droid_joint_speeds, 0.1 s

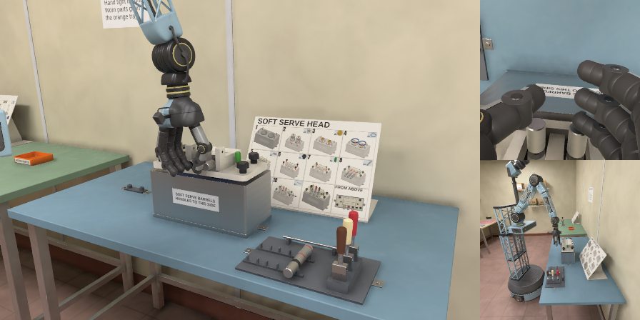R joints -3 34 -7 125 -1 19 -109, 585 -52 203, 3 -8 -100, -29 95 -8, 30, tips 0 -27 176, 30 25 178, 0 25 178, -30 26 178. Torso joints 607. Base. Camera 7 -876 486, 66 71 -26, 73 -68 -3

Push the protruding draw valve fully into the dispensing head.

[0.08, -0.22, 0.00, 0.11, -0.05, 0.11, -0.04, 0.80, 0.000, 0.000, 0.000, 0.000, 0.000, 0.000, 0.000, 0.000, 0.000, 0.000, 0.000, 0.000, -0.001, 0.000, 0.000, 0.00]
